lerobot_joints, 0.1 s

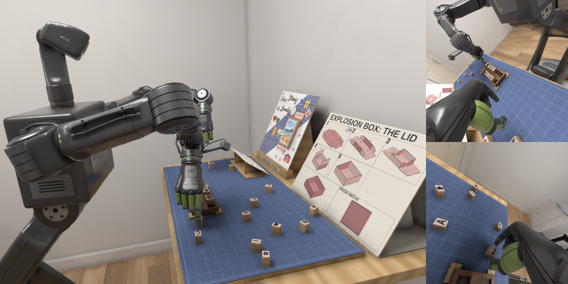R joints 107 11 -117 105 -76 101 4, 378 -101 52, 0 0 -100, -12 -99 0, 16, tips 15 25 125, 15 68 126, 6 44 74, -10 40 66, -22 39 60. L joints 108 70 -107 95 133 -81 -79, 408 308 126, 0 0 -100, 18 98 0, 22, tips 15 -21 124, 15 -73 126, 7 -44 74, -10 -41 66, -21 -39 59. Torso joints 372. Base. Camera 386 -859 456, 6 96 -26, 99 -8 -7
{"right_j1.pos": 107.1, "right_j2.pos": 10.7, "right_j3.pos": -116.7, "right_j4.pos": 105.1, "right_j5.pos": -75.7, "right_j6.pos": 100.6, "right_j7.pos": 4.0, "right_grip.pos": 17, "right_thumb_x.pos": 15.1, "right_thumb_y.pos": 24.9, "right_thumb_z.pos": 124.7, "right_index_x.pos": 15.4, "right_index_y.pos": 68.1, "right_index_z.pos": 125.9, "right_middle_x.pos": 6.2, "right_middle_y.pos": 43.8, "right_middle_z.pos": 74.4, "right_ring_x.pos": -9.8, "right_ring_y.pos": 40.0, "right_ring_z.pos": 66.0, "right_little_x.pos": -21.6, "right_little_y.pos": 39.0, "right_little_z.pos": 59.7, "left_j1.pos": 108.0, "left_j2.pos": 69.6, "left_j3.pos": -107.3, "left_j4.pos": 94.9, "left_j5.pos": 132.5, "left_j6.pos": -80.7, "left_j7.pos": -79.2, "left_grip.pos": 23, "left_thumb_x.pos": 14.9, "left_thumb_y.pos": -21.2, "left_thumb_z.pos": 124.4, "left_index_x.pos": 15.0, "left_index_y.pos": -72.9, "left_index_z.pos": 125.6, "left_middle_x.pos": 6.6, "left_middle_y.pos": -43.5, "left_middle_z.pos": 74.0, "left_ring_x.pos": -9.9, "left_ring_y.pos": -40.5, "left_ring_z.pos": 65.6, "left_little_x.pos": -21.3, "left_little_y.pos": -39.5, "left_little_z.pos": 59.2, "t1.pos": 372.1, "forward.pos": 0.0, "left.pos": 0.0, "turn_left.pos": 0.0}

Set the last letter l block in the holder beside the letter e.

{"right_j1.pos": 105.8, "right_j2.pos": 10.3, "right_j3.pos": -117.4, "right_j4.pos": 104.7, "right_j5.pos": -76.9, "right_j6.pos": 99.8, "right_j7.pos": 4.4, "right_grip.pos": 10, "right_thumb_x.pos": 15.0, "right_thumb_y.pos": 29.9, "right_thumb_z.pos": 124.7, "right_index_x.pos": 15.4, "right_index_y.pos": 63.1, "right_index_z.pos": 125.9, "right_middle_x.pos": 6.1, "right_middle_y.pos": 43.9, "right_middle_z.pos": 74.6, "right_ring_x.pos": -9.9, "right_ring_y.pos": 39.9, "right_ring_z.pos": 66.0, "right_little_x.pos": -21.4, "right_little_y.pos": 39.0, "right_little_z.pos": 59.8, "left_j1.pos": 108.0, "left_j2.pos": 69.6, "left_j3.pos": -107.3, "left_j4.pos": 94.9, "left_j5.pos": 132.5, "left_j6.pos": -80.7, "left_j7.pos": -79.2, "left_grip.pos": 23, "left_thumb_x.pos": 14.9, "left_thumb_y.pos": -20.6, "left_thumb_z.pos": 124.8, "left_index_x.pos": 15.2, "left_index_y.pos": -73.4, "left_index_z.pos": 125.2, "left_middle_x.pos": 6.6, "left_middle_y.pos": -43.6, "left_middle_z.pos": 74.2, "left_ring_x.pos": -9.9, "left_ring_y.pos": -40.5, "left_ring_z.pos": 65.5, "left_little_x.pos": -21.0, "left_little_y.pos": -39.5, "left_little_z.pos": 59.3, "t1.pos": 372.1, "forward.pos": 0.1, "left.pos": 0.0, "turn_left.pos": 0.0}
